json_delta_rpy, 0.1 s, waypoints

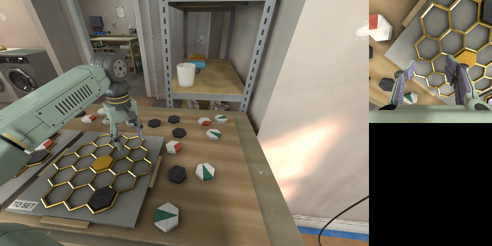R 610 263 86, 0 0 -100, -76 65 0, 68. Base. Head 8 35. Camera 243 13 431, 81 12 -57, 15 -99 0

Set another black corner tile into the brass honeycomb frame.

{"arm": {"position": {"x": 51.4, "y": -53.3, "z": 0.1}, "rotation": {"roll": -0.1, "pitch": -0.6, "yaw": -2.6}}, "base": {"forward": 0.7, "left": -0.1, "turn_left": 0.0}}
